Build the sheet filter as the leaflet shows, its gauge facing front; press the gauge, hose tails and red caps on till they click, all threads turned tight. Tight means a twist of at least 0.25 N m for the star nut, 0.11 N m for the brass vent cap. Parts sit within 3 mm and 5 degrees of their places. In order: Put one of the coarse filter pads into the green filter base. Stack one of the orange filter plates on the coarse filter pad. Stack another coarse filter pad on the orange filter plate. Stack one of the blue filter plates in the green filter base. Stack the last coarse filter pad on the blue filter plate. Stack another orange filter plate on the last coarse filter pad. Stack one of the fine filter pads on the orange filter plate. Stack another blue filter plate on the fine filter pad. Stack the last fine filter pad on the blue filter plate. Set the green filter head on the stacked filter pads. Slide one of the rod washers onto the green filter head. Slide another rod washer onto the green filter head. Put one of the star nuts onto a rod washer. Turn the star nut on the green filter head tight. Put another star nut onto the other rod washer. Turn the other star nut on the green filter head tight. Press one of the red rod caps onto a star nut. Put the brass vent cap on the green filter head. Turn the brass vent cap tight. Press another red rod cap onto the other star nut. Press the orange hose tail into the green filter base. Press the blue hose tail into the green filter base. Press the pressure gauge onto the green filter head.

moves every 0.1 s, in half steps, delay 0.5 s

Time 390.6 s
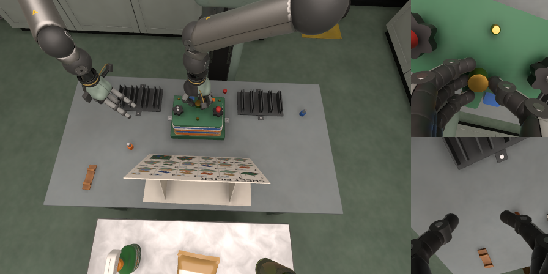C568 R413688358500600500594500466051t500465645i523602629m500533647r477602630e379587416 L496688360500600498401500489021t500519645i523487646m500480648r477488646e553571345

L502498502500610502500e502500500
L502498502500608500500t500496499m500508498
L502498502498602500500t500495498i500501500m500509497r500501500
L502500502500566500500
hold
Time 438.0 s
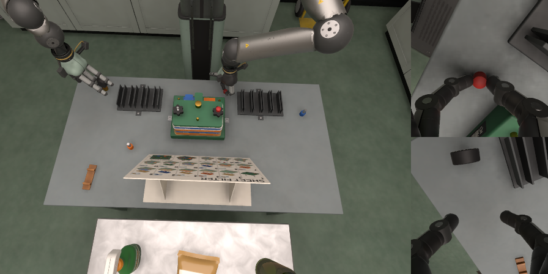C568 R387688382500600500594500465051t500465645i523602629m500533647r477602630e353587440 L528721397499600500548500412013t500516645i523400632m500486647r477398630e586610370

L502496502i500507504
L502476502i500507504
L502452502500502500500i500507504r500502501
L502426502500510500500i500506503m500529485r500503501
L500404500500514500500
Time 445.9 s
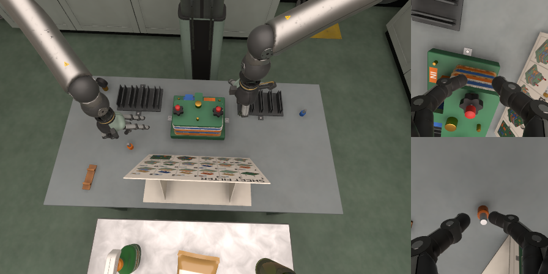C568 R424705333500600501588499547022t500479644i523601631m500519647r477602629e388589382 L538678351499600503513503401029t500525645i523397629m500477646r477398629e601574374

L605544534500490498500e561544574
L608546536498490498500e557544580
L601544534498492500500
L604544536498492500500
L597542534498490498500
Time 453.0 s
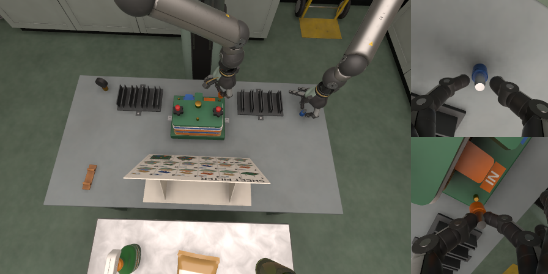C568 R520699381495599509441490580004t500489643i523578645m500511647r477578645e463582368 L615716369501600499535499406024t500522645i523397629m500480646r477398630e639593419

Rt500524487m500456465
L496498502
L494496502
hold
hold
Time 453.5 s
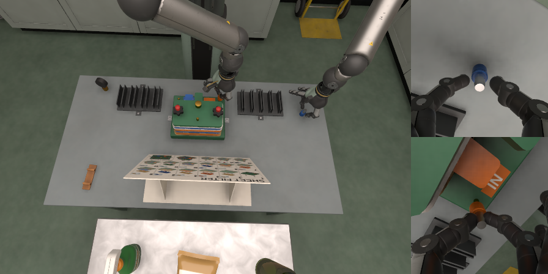C568 R520702381494600508440490579004t500489643i523578645m500511647r477578645e465586368 L616716369501600499535499406024t500522645i523397629m500480646r477398630e639593419

R498502500504498506500e510518504
R500506498510498510500
R500508500508500506500e512526504
R498508502e504524500
R498508504e502518500
R498508504
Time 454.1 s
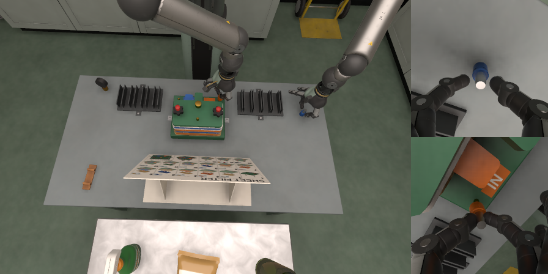C568 R520702381494600508440490579004t500489643i523578645m500511647r477578645e465586368 L615716369501600499535499406024t500522645i523397629m500480646r477398630e639593419

R498506502
R498506502m500455464
R498504502
hold
hold
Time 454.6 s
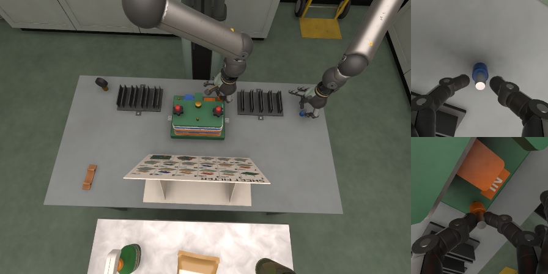C568 R520705380490599513440483578004t500489643i523578645m500511647r477578645e466591369 L615716369501600500535499406024t500522645i523397629m500480646r477398630e639594419

hold
R498510502
R498520502e504526504
R498524502e502536504
R496524502t500527484m500457469e502532504
R496524502e504526504
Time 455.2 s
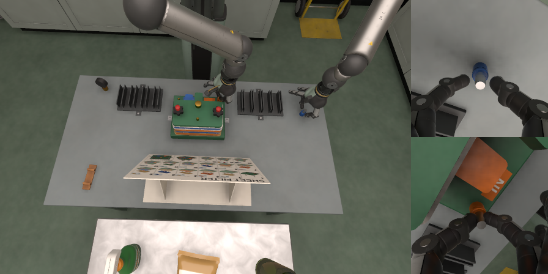C568 R520706381490599513440484578004t500489644i523578645m500511647r477578645e466593369 L615716369501600499535499406024t500522645i523397629m500480646r477398630e639594419

hold
R496524504
hold
R496522504
R496514504
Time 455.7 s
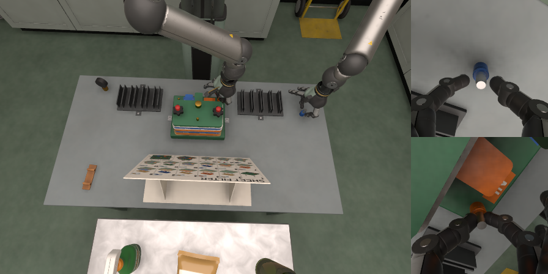C568 R521708380490599513440484578004t500490643i523578645m500512647r477578645e466597369 L615716369501600499535499406024t500522645i523397629m500480646r477398630e639593419

R496506504
R496498504
R496492504
R496490504
hold
hold
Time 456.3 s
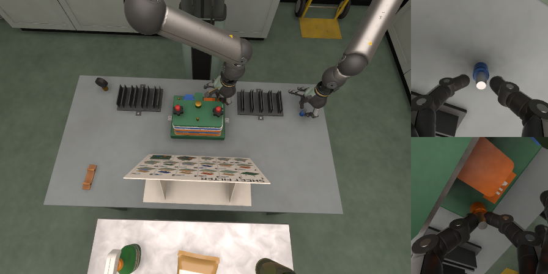C568 R521708380490599513440484578004t500490643i523578645m500512647r477578645e466597369 L615716369501600499535499406024t500522645i523397629m500480646r477398630e639593419

hold
Rt500521489m500465479 Lt500499500m500501500
Rt500508497m500487495 Lt500496500m500505500
Rt500500499m500501500
Rm500501500 Lt500496500m500505500
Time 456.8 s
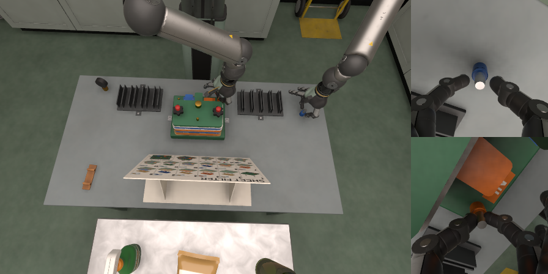C568 R521708380490599513440484578005t500489643i523578645m500512647r477578645e465597369 L615716369501600499535499406024t500522645i523397629m500480646r477398630e639593419

R498496502t500500499m500501499 Lt500496500m500505500
Rm500501499 Lt500496500m500505500
Rt500499499m500503499 Lt500496500m500505500
Rt500493500i500508496m500508500r500508496 Lt500496500m500505500
Rt500490501i500514492m500507500r500513493 Lt500496499m500508497
Rt500491501i500516491m500505500r500514492 Lt500487494i500505504m500522488r500503503
Rt500496501i500515490r500516490 Lt500478488i500506505m500534477r500506505
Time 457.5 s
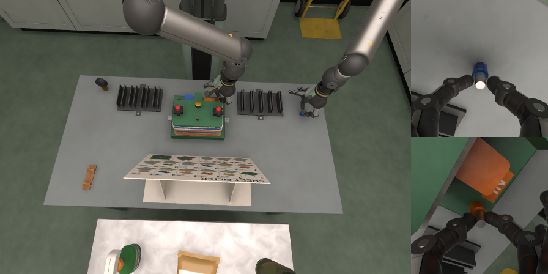C568 R520707380490599513440484578009t500486644i523578645m500513648r477578645e465596369 L615716369501600499535499406014t500518644i523397629m500486647r477398630e639593419

Ri500512491r500513491 Lt500475486i500506505m500537475r500506505
Ri500508493r500509493 Lt500474486i500506505m500537475r500506505
Ri500505495 Lt500477488i500506505m500534478r500506505
Rr500502498 Lt500483492i500507505m500527485r500507505
Ri500502499r500504497 Lt500489496i500507504m500520491r500507505
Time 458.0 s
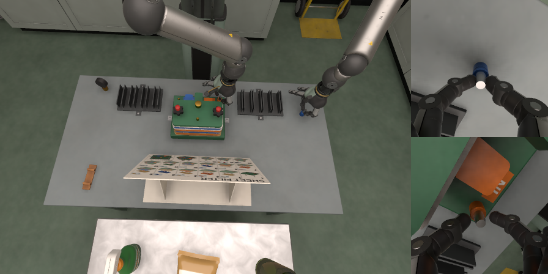C568 R520707380490599513440484578024t500479644i523589639m500520647r477589639e465596369 L615716369501600499535499406007t500515645i523398630m500490646r477398630e639593419

Li500507504
R498494502t500498500m500501500r500502498 L496494502i500507504m500520490r500504502
R498476502t500496500m500504500 L492478502t500488495i500507504r500501501
R498450502500502500500 L482458505500502500500
R496424504498508500500 L454448512500510500500i500505502r500503501
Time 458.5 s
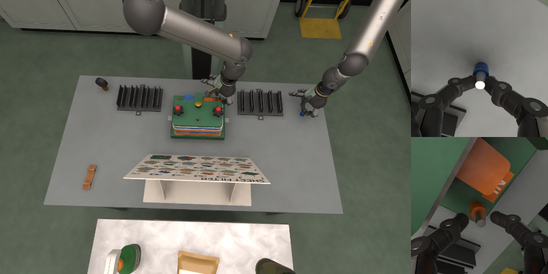C568 R520707380490599513440484578026t500478645i523601630m500521647r477599632e465596369 L615716369501600499535499406004t500513644i523407637m500491646r477407637e639593419

R486410505498516498500 L425446519500514500500r500501501
R450424510496522498500e441436488 L405444522502518500500i500503501r500501500
R413450516496526498500e417442489 L395444522502520500500t500486494i500502501m500522489r500502501
R391478519498526500500 L393444524502520500500t500483492m500526485r500499499
R381498521498524500500 L393442524502520500500t500480490m500530482e474486441
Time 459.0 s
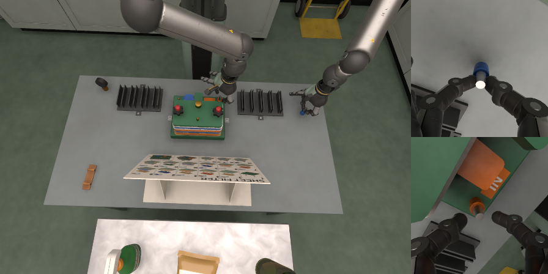C568 R521702380490599513440484578031t500475645i523602629m500524647r477602629e464593368 L613711369500600499534499406005t500514644i523418643m500491646r477412641e640592421

R383508523498522500500 L395444522504520500500t500477488m500534478e465482427
R385510523498522500500 L397448522504520500500t500475486m500537474
R383512523496522500500 L393452520502522502500t500473484m500540470
R381512523496522500500 L387456519502522502500t500475486m500538474
R379512523496522500500 L383462515502520500500t500479489i500501500m500534478e399454392
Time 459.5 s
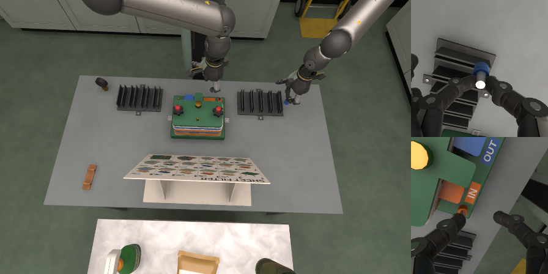C568 R504686383493599511457487590033t500474645i523602630m500525647r477602629e444580365 L588697374500600500518500402005t500514644i523422645m500491646r477418644e638590415

R381512521498520500500 L382470509502520500500t500484493i500503501m500527485r500497498e388450399
R379514521498522500500 L380474505502522500500t500488495m500522489e374458409
R383512521496522500500e377514587 L380478505504520500500t500489495i500501501m500521489e373462425
R385510523496522500500e382516603 L382480503502520500500i500499500m500520490r500496497e369470439
R385512525496520500500e387518621 L382482505502520500500e374484453
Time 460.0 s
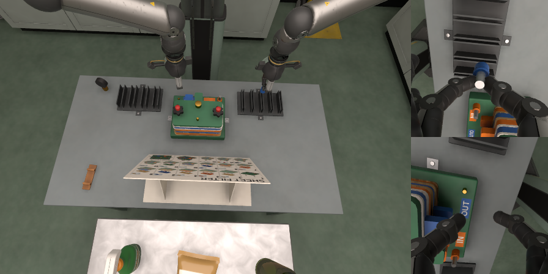C568 R472689388496600509477491597033t500474645i523602630m500525647r477602629e412581370 L558683379499600502498502400004t500512643i523422645m500491646r477416643e624585393

R387512523496520500500e398526638 L382480505502520500500i500499499r500495497e380490465
R383512523496522500500e410528650 L382482503502522502500e379488477
R383510521496524500500 L382482503502522502500e372466493
R389510521496522500500 L386484503500520500500e378468501
R393510520496520502500 L388498503500522500500e384496505
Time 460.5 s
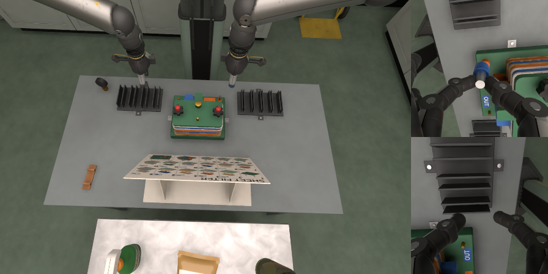C568 R440692392499600507498493600033t500474645i523602630m500525647r477602629e378584391 L526677380501600504479504402005t500513644i523424646m500491646r477417643e590574369

R401510518496518502500 L396518502502524500500e392518508
R417508515498516500500 L420556501502526502500i500499500e406538510
R440504512498512500500 L452590500502526502500t500486494m500522488e432566507
R470500507498508502500 L480602499500522500500t500483492m500526485e456574502
R492498502 L498598500500518500500t500481490m500530481
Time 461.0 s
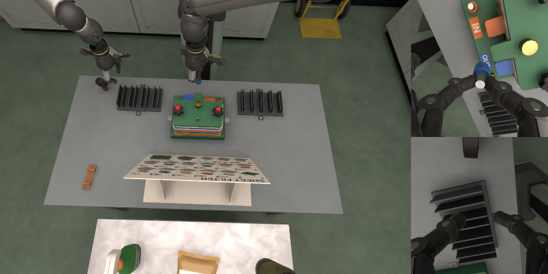C568 R408696397501600503518497598033t500474645i523602630m500525647r477602629e355589432 L492672380503600506460506409005t500513644i523423645m500491646r477412641e555567364

L506576502500512502500t500478488m500534478
L506550502498506502500t500476486m500537474
L502524504t500473485m500540471
Lt500479489i500501501m500534478
L502498502t500484493i500504502m500527485r500502501
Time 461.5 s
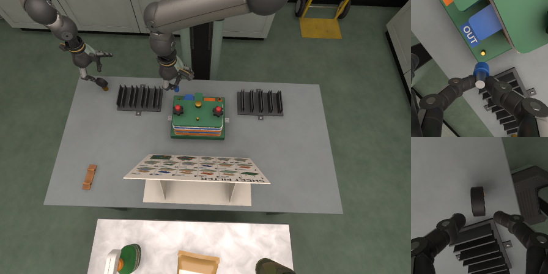C568 R389698400501600501531499595033t500474645i523602630m500525647r477602629e353591454 L473689380505600507440509420005t500513644i523422645m500491646r477412641e533580365

Lt500490496i500504501m500520490r500501501
Li500501500
Lt500489495r500498498
R504498502 L504498502
R506498502 L506498502
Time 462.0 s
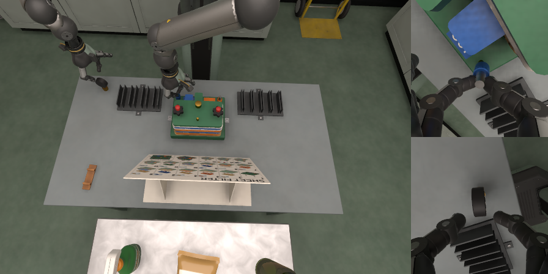C568 R389698400500600501531499595033t500474645i523602630m500525647r477602629e353590453 L473702380505600506436508424003t500512643i523422645m500491646r477412641e530588366

R506498502 L506498502t500488495i500498499r500504502
Lr500506503
hold
Lr500504502
Lr500504502
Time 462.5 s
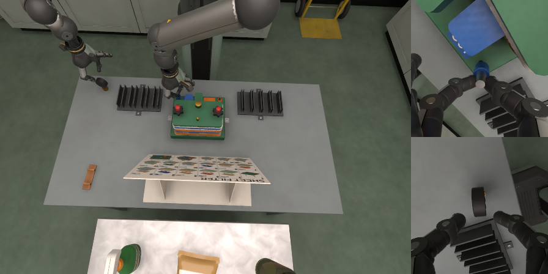C568 R389698400500600501531499595033t500474645i523602630m500525647r477602629e353590453 L474701380505600506436508424005t500513644i523425646m500491646r477414641e531588366

L500500506498500500500
L500504510496500500500
L500506508
L502506504
L502508502
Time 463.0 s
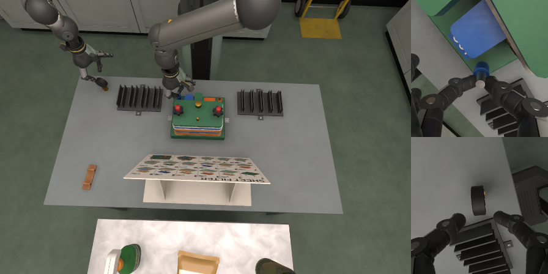C568 R389698400500600501531499595033t500474645i523602630m500525647r477602629e353590453 L474701380505600506436508424005t500513644i523423645m500491646r477419644e531588366

L502510502
L502508502
L502506502
hold
hold
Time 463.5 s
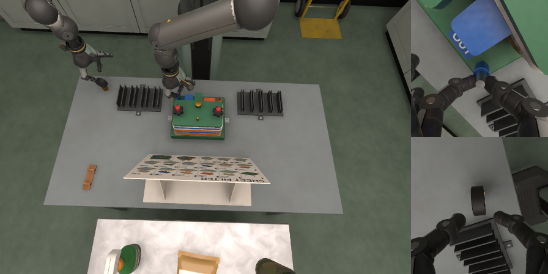C568 R389698400500600501531499595033t500474645i523602630m500525647r477602629e353590453 L474703381505600504436507424005t500513644i523423645m500491646r477422645e530589366

L502500502
L502510502
L502520502e498528502
L502522502e502534502
L502522502t500487494m500522488e502532502
Re500496496 L504522502t500484493m500526486e496524502
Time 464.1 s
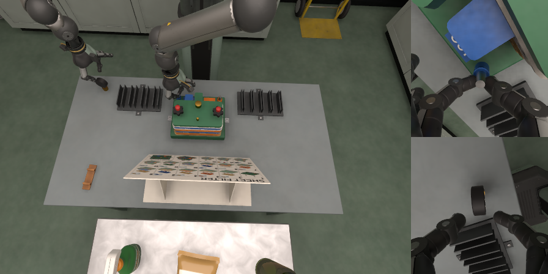C568 R389698400500600501531499595033t500474645i523602630m500525647r477602629e353590453 L474705381505600505436507424005t500513644i523423645m500491646r477422645e530590366

Lt500482491m500530483e494518504
Lt500479489m500533480
Lt500477488m500537477
L504516502t500474486m500540473
L504504502r500501500e504516500
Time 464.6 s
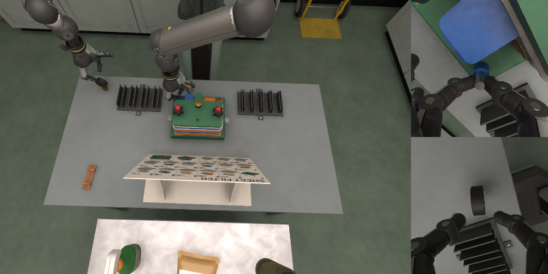C568 R389698400500600501531499595033t500474645i523602630m500525647r477602629e353591453 L474708381505600504436506424004t500513643i523423645m500491645r477422645e530595366

L504494502e514520497
L504492502500500500500e506516500
Lt500476487m500537475
Lt500475486m500538474
Lt500474485m500539472
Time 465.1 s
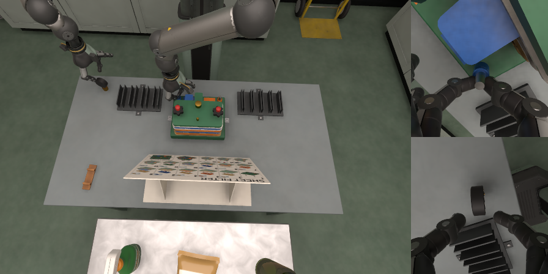C568 R389698400500600501531499595033t500474645i523602630m500525647r477602629e353590452 L474708381505600504436506424003t500512643i523423645m500491644r477422645e530595366

R502500502 Lt500480489m500531480
R502516502500496500500 Lt500493497m500512495
R502534502500494500500 Lt500501500m500500501
R502540502 Lm500499500
R502536502
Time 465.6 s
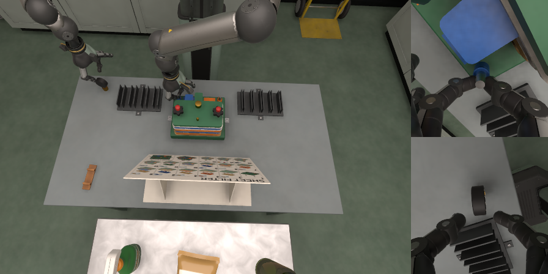C568 R389698400500600501531499595033t500474645i523602630m500525647r477602629e353590453 L474708381505600504436507424003t500512643i523423645m500492645r477423645e532598366

R502532502 Lt500500499m500500499
R502528502 Lt500502499m500498499
R502516502 Lt500507500i500492496m500492499r500492496
Lt500509501i500486492m500490500r500484491
Lt500507501i500486492m500492501r500483491
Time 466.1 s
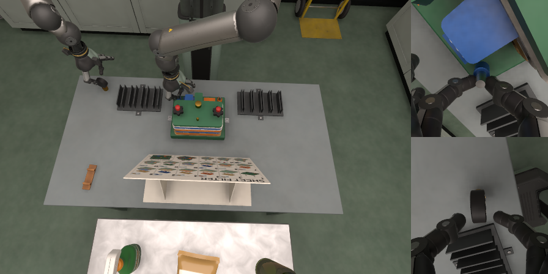C568 R389704400501600501528499596033t500474645i523602630m500525647r477602629e353590449 L474707381505600504436507424007t500515644i523423645m500490646r477423645e533598366

L502498502t500503501i500487492m500496501r500484490
R502498502t500502500m500498500 Li500490493r500489492
Rt500505500m500494500 Li500492494r500493494
Rt500509500m500491500 Li500493495
Rt500510500m500494500 Li500495496
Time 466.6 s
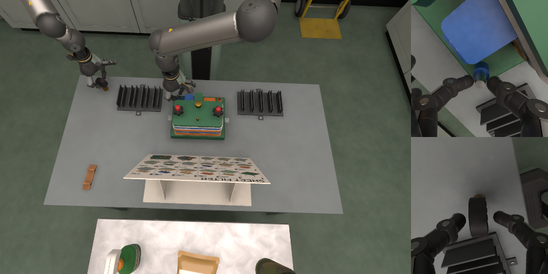C568 R389710400501600501528499596033t500474645i523602630m500525647r477602629e353591445 L474707381505600504436507424018t500519644i523417642m500483645r477416642e533598366

Rt500505500m500494500 Li500497497r500497497
Rt500505500m500495500
Rt500510496i500499501m500482493r500498502 Li500497497
Rt500520490i500496503m500468482r500494505 Li500496496
Rt500523488i500492506m500465479 Li500496496
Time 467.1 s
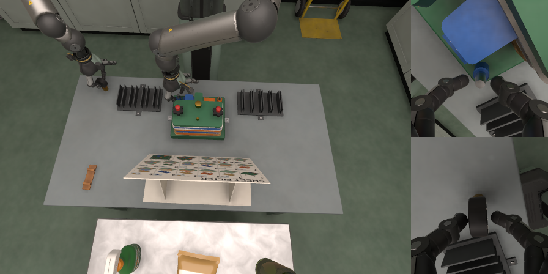C568 R389710400501600501528499596025t500477645i523602630m500520647r477602629e353591445 L474707381505600504436507424025t500523645i523401632m500480646r477400631e533598366

Rt500520490m500470483r500494505 Li500496496
Rt500520491i500494505m500470484r500494505 Li500496496
Ri500493504r500494505 Li500496496
Ri500493504r500493505
R502494502t500519491i500493504 L502494502t500502500m500497500
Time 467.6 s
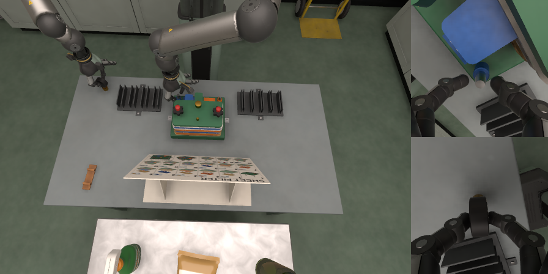C568 R389710400501600501528499596014t500483645i523601631m500515647r477601631e353591445 L474707381505600504436507424025t500523645i523401632m500480646r477400631e533598366

R502474502500498500500i500493504 L502476502t500506500m500494500
R502450502t500519492i500493504m500470485r500497502 L502452502t500509500i500496496m500491500
R504422500500498500500i500493504r500497502 L504424502498498500500t500511500m500490500
R512404492500496500500i500494503e499494520 L512408502e516430491
R537408468502494500500e500494504 L548420500500496502500i500496496e544422488
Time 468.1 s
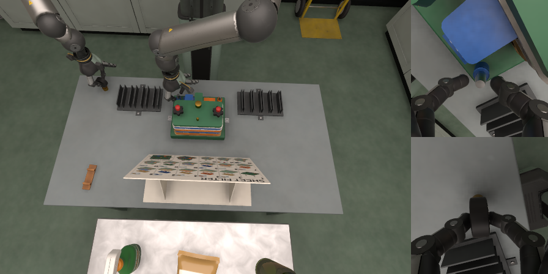C568 R389710400501600501528499596013t500484644i523589639m500515646r477592638e353591445 L474707381505600504436507424025t500523645i523401633m500480646r477400631e533598366

R560424444502494500500t500518492i500497501m500471485r500500499e503492420 L586444496500496502500e579440483
R579440423502492502500 L614470491500496502500e606466486
R587458418504492502500m500472486r500499500 L620492489500496502500
R589462414502494500500r500495502 L624502491498496500500i500496496
R587464418500494500500r500493503e543472374 L620502495498496500500
